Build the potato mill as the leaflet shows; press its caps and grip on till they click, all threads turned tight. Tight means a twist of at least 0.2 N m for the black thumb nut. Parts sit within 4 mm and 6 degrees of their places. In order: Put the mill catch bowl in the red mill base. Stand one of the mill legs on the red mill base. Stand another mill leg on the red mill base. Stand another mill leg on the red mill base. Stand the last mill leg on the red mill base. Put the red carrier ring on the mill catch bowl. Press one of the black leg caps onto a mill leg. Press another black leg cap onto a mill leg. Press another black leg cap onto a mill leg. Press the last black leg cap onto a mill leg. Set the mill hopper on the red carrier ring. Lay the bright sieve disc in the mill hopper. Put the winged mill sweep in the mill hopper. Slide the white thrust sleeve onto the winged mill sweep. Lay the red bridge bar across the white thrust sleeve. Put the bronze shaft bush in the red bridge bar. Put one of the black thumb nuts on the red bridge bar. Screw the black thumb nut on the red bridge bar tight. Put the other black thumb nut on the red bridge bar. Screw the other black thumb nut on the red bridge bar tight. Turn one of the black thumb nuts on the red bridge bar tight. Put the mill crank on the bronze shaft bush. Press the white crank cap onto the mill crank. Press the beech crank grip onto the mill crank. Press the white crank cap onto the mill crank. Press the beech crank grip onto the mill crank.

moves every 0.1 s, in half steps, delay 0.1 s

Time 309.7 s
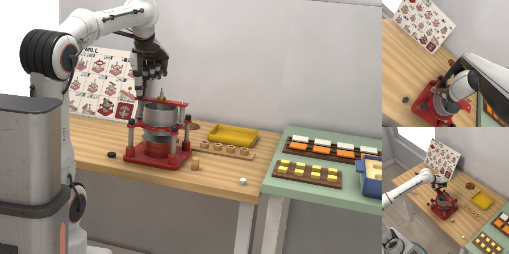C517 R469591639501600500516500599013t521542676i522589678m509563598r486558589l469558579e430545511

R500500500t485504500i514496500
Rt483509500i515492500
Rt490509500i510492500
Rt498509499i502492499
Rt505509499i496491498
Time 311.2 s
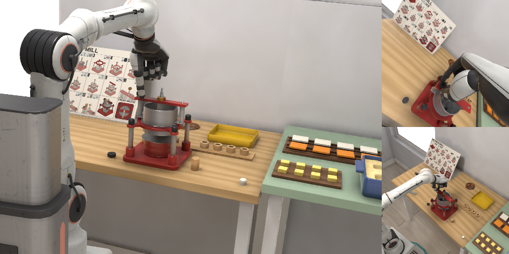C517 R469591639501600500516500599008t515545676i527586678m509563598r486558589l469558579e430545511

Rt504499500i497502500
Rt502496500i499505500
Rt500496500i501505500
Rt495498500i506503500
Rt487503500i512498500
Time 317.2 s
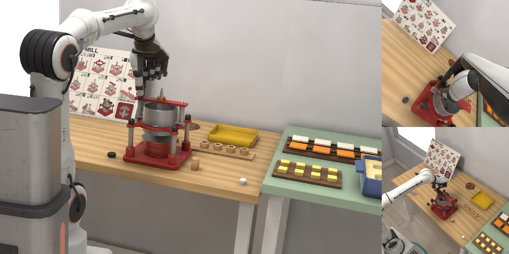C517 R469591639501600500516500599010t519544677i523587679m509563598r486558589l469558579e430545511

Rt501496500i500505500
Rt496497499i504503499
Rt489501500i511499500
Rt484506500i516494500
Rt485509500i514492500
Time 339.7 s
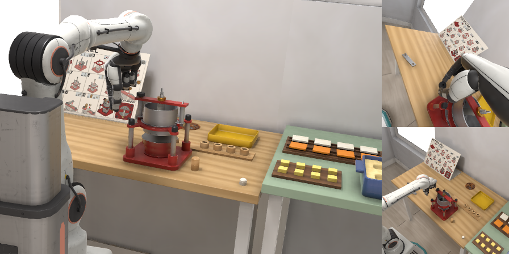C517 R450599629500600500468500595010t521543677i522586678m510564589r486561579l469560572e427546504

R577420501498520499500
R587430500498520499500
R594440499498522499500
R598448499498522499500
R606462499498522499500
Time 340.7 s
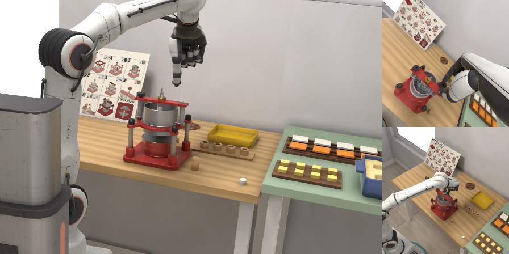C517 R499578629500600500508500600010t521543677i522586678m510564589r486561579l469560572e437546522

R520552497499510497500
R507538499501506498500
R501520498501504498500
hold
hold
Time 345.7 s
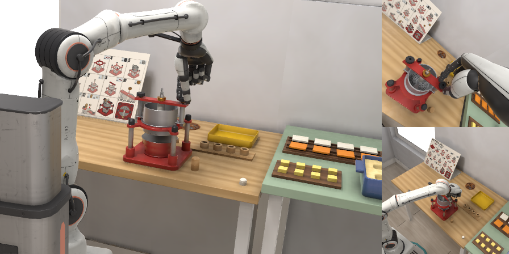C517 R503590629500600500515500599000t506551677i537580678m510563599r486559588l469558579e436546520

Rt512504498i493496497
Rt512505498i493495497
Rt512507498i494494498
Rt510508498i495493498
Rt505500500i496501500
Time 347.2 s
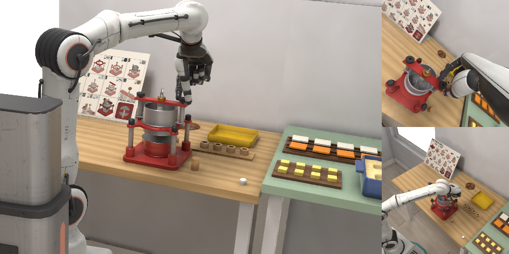C517 R503591629500600500515500599001t502550677i540581678m510563599r486559588l469558579e436546520

R499500497t508504500i496494498
Rt508503500i496495498
Rt509503499i495495497
Rt511503499i494496498
Rt512503499i493496498
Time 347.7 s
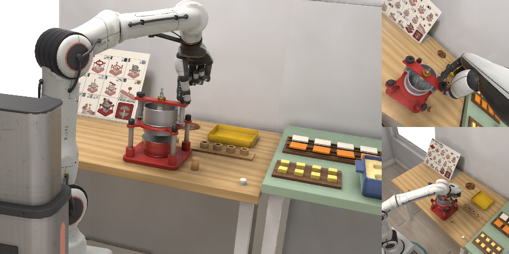C517 R503591629500600500515500599000t506550677i536581678m510563599r486559588l469558579e435546520

Rt512504498i492495497
Rt512506498i493494497
Rt511507498i494493497
hold
Rt503498500i497502500
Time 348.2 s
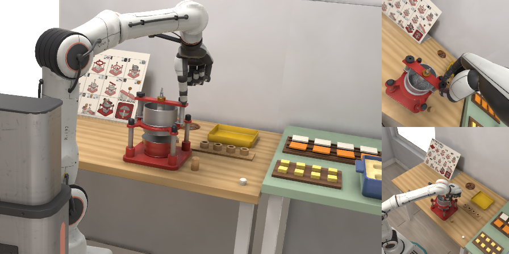C517 R503591629500600500515500599009t518544677i525586678m510563599r486559588l469558579e435546520

Rt501495500i499505500
Rt500496500i501504500
Rt494498500i507502500
Rt487503499i513497500
Rt483508500i515493500
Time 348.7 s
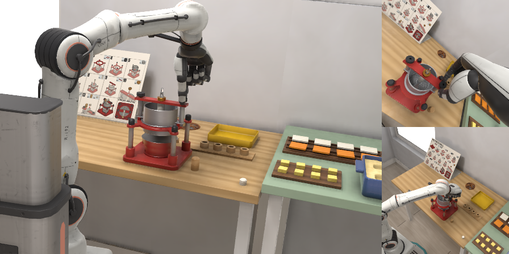C517 R503591629500600500515500599016t519540677i525590678m510563599r486559588l469558579e435546520

Rt487509500i511491500
Rt495509500i504492500
Rt504509499i498491498
Rt508509499i495491498
Rt508505500i495493498
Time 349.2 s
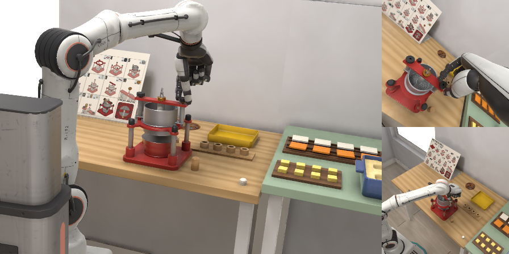C517 R503591629500600500515500599000t503551677i540580678m510563599r486559588l469558579e435546520

Ri495494498
Rt508503500i495495498
Rt509503499i494495498
Rt511503498i493496497
Rt512504498i493495497
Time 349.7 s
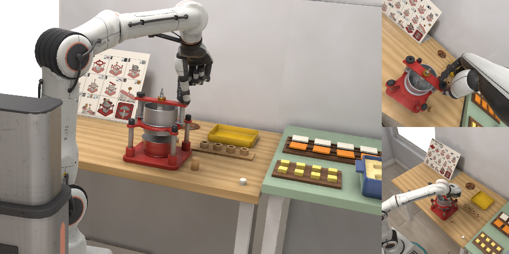C517 R503591629500600500515500599002t508549677i535582679m510563599r486559588l469558579e435546520

Rt512506498i493494497
Rt511507498i494493497
Rt509508498i496493498
Rt504499500i497501500
Rt502497500i499504500
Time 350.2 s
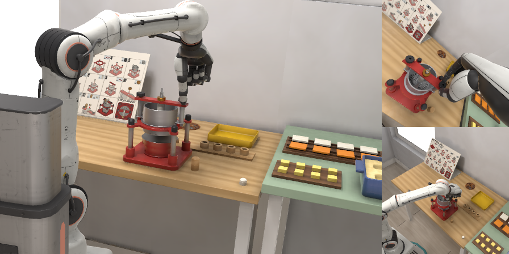C517 R503591629500600500515500599010t519544677i523586678m510563599r486559588l469558579e435546520

Rt501496500i500504500
Rt496497499i503503499
Rt489500500i510499500
Rt484506500i515495500
R500500500t485509500i515492500
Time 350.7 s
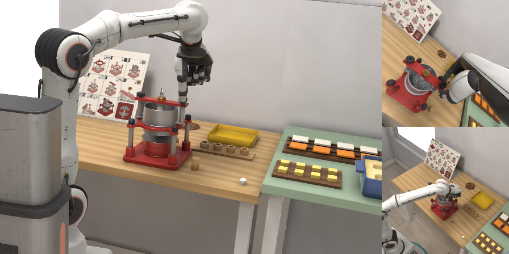C517 R503591629500600500515500599016t516540677i527590678m510563599r486559588l469558579e435546520

Rt492509499i507492499
Rt501509499i500491499
Rt506509499i495491498
Rt507509499i495491498
Rt507504500i495495498
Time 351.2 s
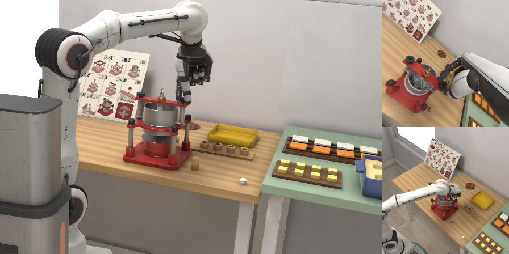C517 R503591629500600500515500599000t505552676i538579678m510563599r486559588l469558579e436546520

Rt508503500
Rt509503500i494496498
Rt510503499i494496498
Rt511504498i493496497
Rt512505498i493495497
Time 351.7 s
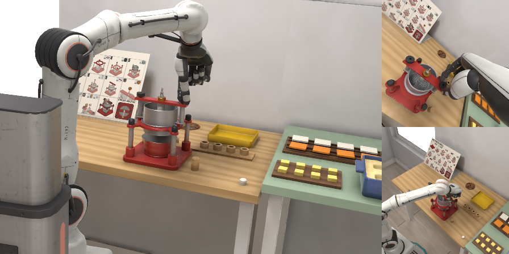C517 R503591629500600500515500599003t508548677i533582678m510563599r486559588l469558579e436546520

Rt511506498i493494498
Rt511507498i495493498
Ri497492498
Rt503498500i498502500
Rt501495500i499505500
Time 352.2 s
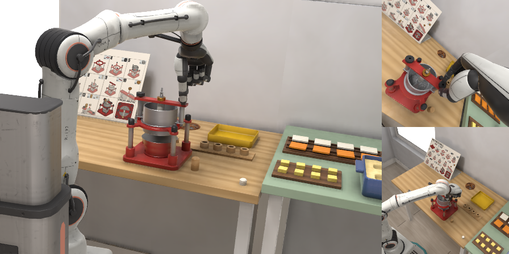C517 R503591629501600500515500599010t520543677i523586678m510563599r486559588l469558579e436546520

Rt499496500i502505500
Rt492499500i508502500
Rt486504500i514497500
Rt483509500i515492500
Rt489509499i510491499
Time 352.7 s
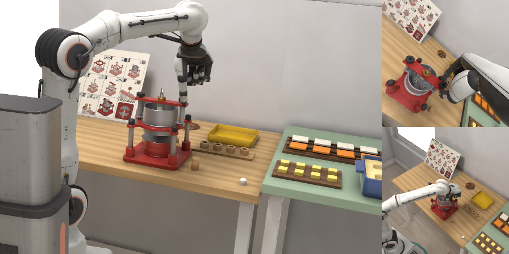C517 R503591629500600500515500599015t513540677i531590678m510563599r486559588l469558579e436546520

Rt497509499i503491499
Rt505509499i497491498
Rt507509499i494491498
Rt507505500i495494498
Rt508504500i496495498
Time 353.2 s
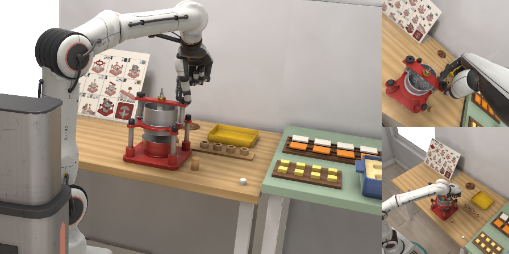C517 R503591629500600500515500599000t505552676i538579678m510563599r486559588l469558579e436546520

Rt509503500i496496498
Rt510503499i494496498
Rt511503499i493496498
Rt512504498i492495497
Rt512506498i493494497
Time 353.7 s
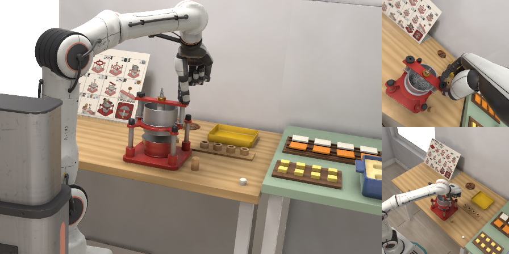C517 R503591629500600500515500599005t509547677i532583678m510563599r486559588l469558579e436546520

Rt511507498i494493498
Rt509508498
Rt504499500i497501500
Rt502496499i499504499
Rt501496499i500505499
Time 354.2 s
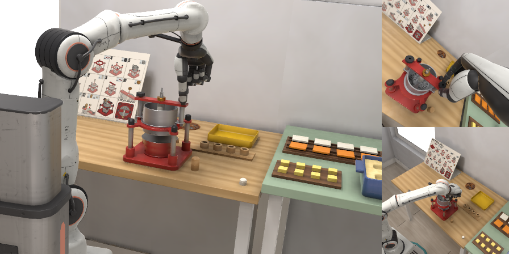C517 R503591629501600500515500599011t520543677i523586679m510563599r486559588l469558579e436546520

Rt495498500i505503500
Rt488502500i512499500
Rt483507500i515494500
Rt486509500i514491500
Rt494509500i506492500
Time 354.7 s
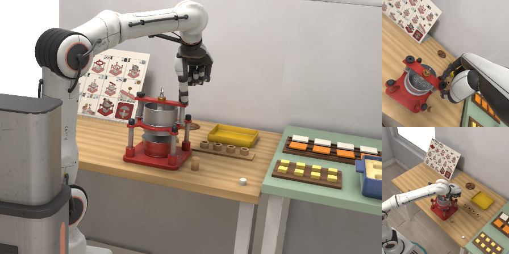C517 R503591629500600500515500599012t509542677i534588678m510563599r486559588l469558579e436546520

Rt502509500i498491499
Rt507509500i494490498
Rt508505500i495493498
Rt508504500i496495498
Rt508504499i495495498
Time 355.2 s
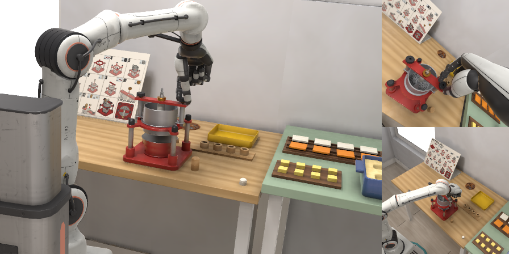C517 R503591629500600500515500599000t505552677i538579678m510563599r486559588l469558579e436546520

Rt509503499i494496498
Rt511503498i494496497
Rt512504498i493496497
Rt512505498i493495497
Rt511507498i493494497
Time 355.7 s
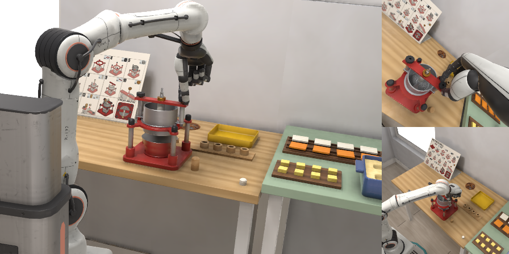C517 R503591629500600500515500599006t511546676i531584678m510563599r486559588l469558579e436546520

Rt510508498
Rt505500500i497501500
Rt503497500i499503500
Rt501495499i499505500
Rt498497500i503503500
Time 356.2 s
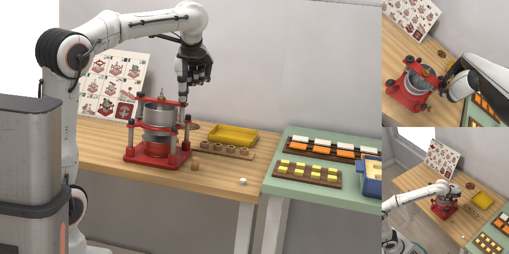C517 R503591629500600500515500599012t521542677i522588678m510563599r486559588l469558579e436546520

Rt490500500i509500500
Rt484505500i514495500
Rt484509500i515492500
Rt490509500i509492500
Rt499509500i501492499
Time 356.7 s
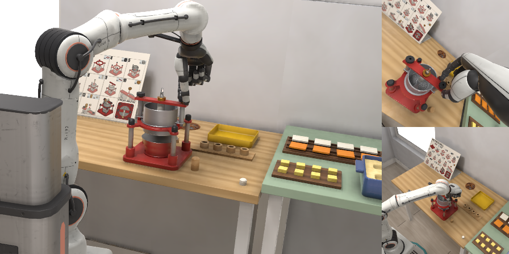C517 R503591629500600500515500599010t505544677i537586678m510563599r486559588l469558579e436546520

Rt506509499i496491498
Rt508509499i495491498
Rt508505500i496494499
Rt508504500i495495498
Rt509503500i494496498
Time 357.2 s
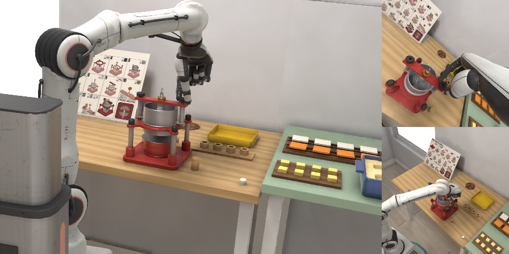C517 R503591629500600500515500599000t505551677i538579678m510563599r486559588l469558579e436546520

Rt511503499i494496498
Rt512504498i494495497
Rt512505498i493495497
Rt512506498i493494497
Rt510507498i494493498
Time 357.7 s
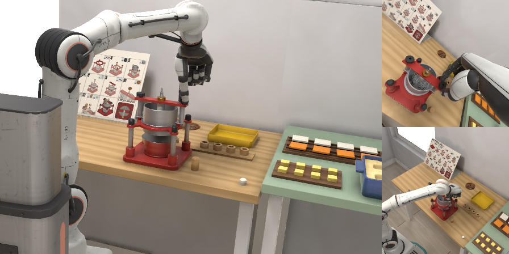C517 R503591629500600500515500599007t513545677i530585678m510563599r486559588l469558579e436546520

Rt508508498
Rt503499500i497502500
Rt502496500i499505500
Rt500496499i501505499
Rt494498500i507502500
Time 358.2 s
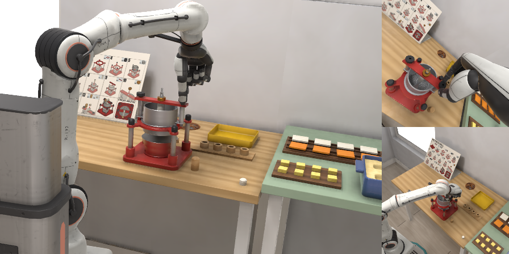C517 R503591629500600500515500599013t521542677i522588678m510563599r486559588l469558579e436546520

Rt486503500i512498500
Rt483508500i515493500
Rt487510500i511491500
Rt496509499i505492499
Rt504509499i498491498
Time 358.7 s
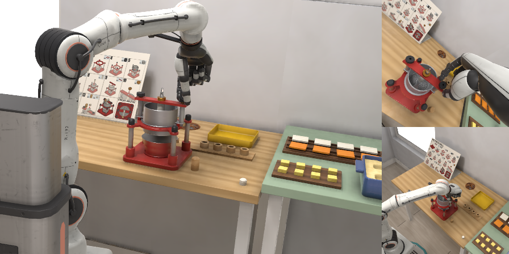C517 R503591629500600500515500599006t503546677i539584678m510563599r486559588l469558579e436546520

Rt508509499i495491498
Rt508505500
Rt507504500i495495499
Rt509503500i495495498
Rt510503499i494496498
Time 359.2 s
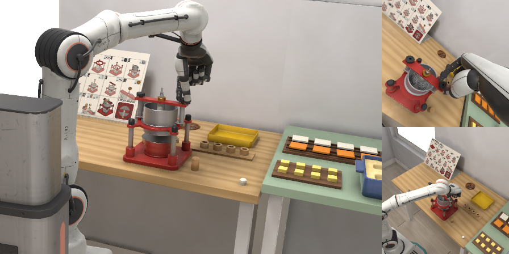C517 R503591629500600500515500599000t505551677i538580678m510563599r486559588l469558579e436546520

Rt511503498i494496497
Rt511504498i492495497
Rt511506498i492495497
Rt511507498i494494498
Rt509508498i496493498
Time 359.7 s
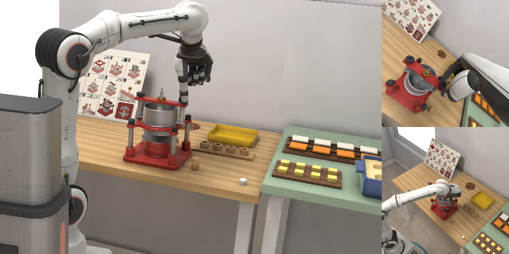C517 R503591629500600500515500599008t514544677i527585678m510563599r486559588l469558579e436546520

Rt504500500i497501500
Rt502497500i498504500
Rt501496500i500505500
Rt497497500i504503500
Rt490501500i511500500
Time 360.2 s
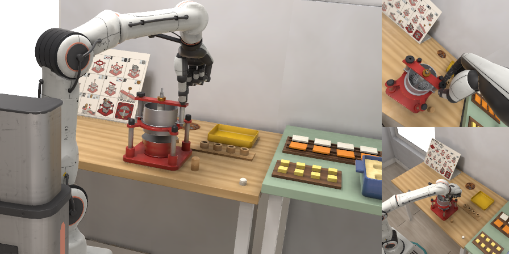C517 R503591629500600500515500599014t520541677i522589678m510563599r486559588l469558579e436546520

Rt484506500i515495500
Rt484509500i514492500
Rt492509499i507491499
Rt501509499i500491499
Rt507509499i495491498
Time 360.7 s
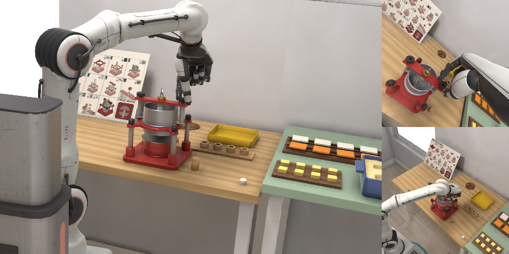C517 R503591629500600500515500599002t502549677i540581678m510563599r486559588l469558579e436546520

Rt508508499i495492498
Rt507504500i496495498
Rt508503500i496495498
Rt509503500i495496498
Rt510503499i493496498
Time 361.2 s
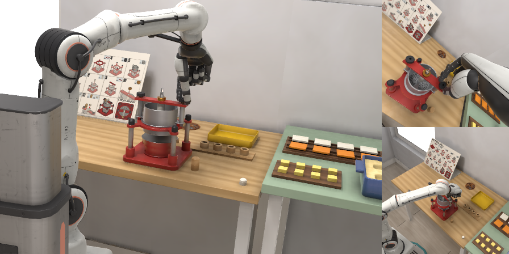C517 R503591629500600500515500599000t506551677i537580678m510563599r486559588l469558579e436546520

Rt512503498i493496497
Rt512504498i492495497
Rt512506498i494494498
Rt510508498i495493498
Rt508509498
